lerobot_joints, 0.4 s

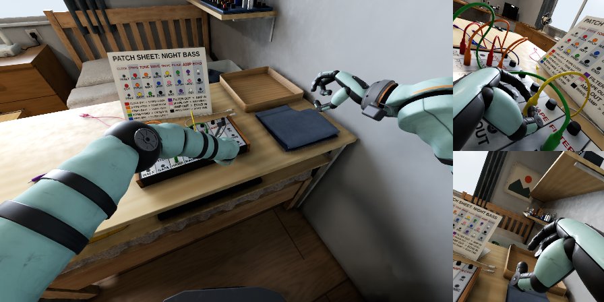R joints 35 70 -1 122 76 -54 62, 545 -240 1097, 44 52 -73, 83 5 55, 13, tips 14 22 91, 14 57 91, 5 37 62. L joints 104 7 -128 56 -152 101 -3, 681 93 865, 91 10 -41, 11 -99 1, 1, tips 15 -29 90, 18 -47 92, 5 -38 53. Torso joints 200. Base. Head -3 38. Camera 172 -6 1319, 67 -4 -74, -5 -100 1
{"right_j1.pos": 35.0, "right_j2.pos": 70.2, "right_j3.pos": -1.0, "right_j4.pos": 122.3, "right_j5.pos": 76.4, "right_j6.pos": -54.3, "right_j7.pos": 62.0, "right_grip.pos": 16, "right_thumb_x.pos": 14.2, "right_thumb_y.pos": 21.7, "right_thumb_z.pos": 90.7, "right_index_x.pos": 14.2, "right_index_y.pos": 57.3, "right_index_z.pos": 91.3, "right_middle_x.pos": 5.2, "right_middle_y.pos": 36.8, "right_middle_z.pos": 62.2, "left_j1.pos": 104.2, "left_j2.pos": 7.4, "left_j3.pos": -127.8, "left_j4.pos": 56.3, "left_j5.pos": -151.7, "left_j6.pos": 101.2, "left_j7.pos": -2.7, "left_grip.pos": 2, "left_thumb_x.pos": 15.3, "left_thumb_y.pos": -28.8, "left_thumb_z.pos": 90.1, "left_index_x.pos": 17.8, "left_index_y.pos": -47.3, "left_index_z.pos": 91.9, "left_middle_x.pos": 5.4, "left_middle_y.pos": -38.1, "left_middle_z.pos": 52.7, "t1.pos": 200.2, "forward.pos": 0.0, "left.pos": 0.0, "turn_left.pos": 0.0, "pan.pos": -2.7, "tilt.pos": 37.5}

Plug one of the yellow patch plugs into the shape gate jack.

{"right_j1.pos": 35.3, "right_j2.pos": 70.0, "right_j3.pos": -1.3, "right_j4.pos": 122.0, "right_j5.pos": 76.4, "right_j6.pos": -54.4, "right_j7.pos": 61.8, "right_grip.pos": 16, "right_thumb_x.pos": 13.9, "right_thumb_y.pos": 21.5, "right_thumb_z.pos": 90.0, "right_index_x.pos": 13.9, "right_index_y.pos": 57.1, "right_index_z.pos": 91.2, "right_middle_x.pos": 5.2, "right_middle_y.pos": 36.9, "right_middle_z.pos": 62.4, "left_j1.pos": 102.7, "left_j2.pos": 6.4, "left_j3.pos": -128.0, "left_j4.pos": 54.3, "left_j5.pos": -151.9, "left_j6.pos": 100.5, "left_j7.pos": -2.7, "left_grip.pos": 0, "left_thumb_x.pos": 17.1, "left_thumb_y.pos": -45.6, "left_thumb_z.pos": 80.8, "left_index_x.pos": 18.9, "left_index_y.pos": -32.1, "left_index_z.pos": 80.8, "left_middle_x.pos": 5.4, "left_middle_y.pos": -38.1, "left_middle_z.pos": 52.8, "t1.pos": 200.0, "forward.pos": 0.0, "left.pos": 0.0, "turn_left.pos": 0.0, "pan.pos": -2.6, "tilt.pos": 37.5}
